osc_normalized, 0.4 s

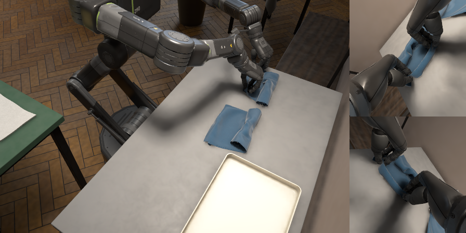R 524 68 17, 0 0 -100, 90 43 0, 0, tips 15 36 125, 21 52 126, 4 51 126, -12 47 121, -27 49 109. L 518 194 16, 0 0 -100, -92 39 0, 0, tips 15 -39 126, 21 -53 126, 4 -52 126, -13 -47 122, -28 -49 109. Base. Camera 640 -800 767, -30 58 -75, 88 48 1

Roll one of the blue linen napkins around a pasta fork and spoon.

[0.170, -0.009, 0.202, 0.000, 0.000, 0.000, 0.99, 0.013, 0.085, -0.059, -0.006, -0.047, -0.026, -0.001, -0.026, -0.015, 0.000, 0.000, 0.000, 0.000, 0.000, 0.000, 0.162, -0.006, 0.200, 0.000, 0.000, 0.000, 1.00, 0.019, -0.130, -0.078, -0.010, 0.068, -0.036, 0.006, 0.042, -0.016, 0.000, 0.000, 0.000, 0.000, 0.000, 0.000, 0.000, 0.000, 0.000]
